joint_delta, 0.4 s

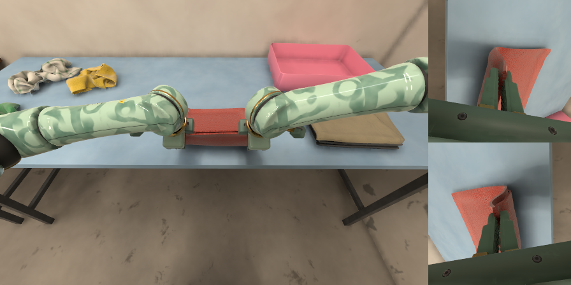R joints 110 29 -112 116 81 -87 32, 535 -108 99, 53 -3 -85, -85 0 -53, 5. L joints 85 30 -84 113 81 -109 25, 541 95 95, 52 1 -85, 85 -1 52, 6. Torso joints 257. Base. Head 0 50. Camera 178 0 487, 64 0 -77, 0 -100 0

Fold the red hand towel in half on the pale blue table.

R511464547296758508254495 L554443541292715487353499 B500500500
